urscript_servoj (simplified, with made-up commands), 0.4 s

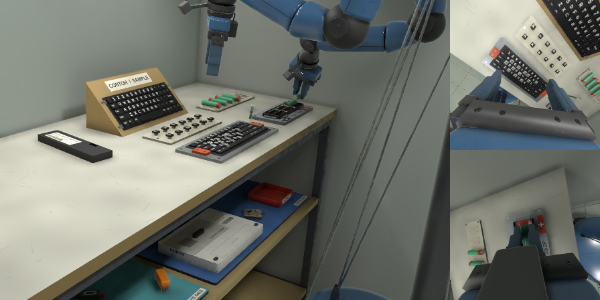R joints 4 -14 97 -31 -71 105, 382 -343 62, 20 -50 -85, -95 12 -29, 17. L joints -11 9 103 1 -106 -143, 502 132 205, 12 -4 -99, 43 -90 9, 94. Torso joints 845. Base. Camera -15 1369 443, 33 -89 -32, -93 -37 7
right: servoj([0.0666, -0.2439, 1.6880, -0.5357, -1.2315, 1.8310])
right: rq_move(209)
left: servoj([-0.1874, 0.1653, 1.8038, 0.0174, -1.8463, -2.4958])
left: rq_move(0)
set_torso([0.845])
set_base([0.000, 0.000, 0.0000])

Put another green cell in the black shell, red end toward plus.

right: servoj([0.0639, -0.2318, 1.6412, -0.5403, -1.2148, 1.8759])
right: rq_move(225)
set_base([0.000, 0.000, 0.0002])
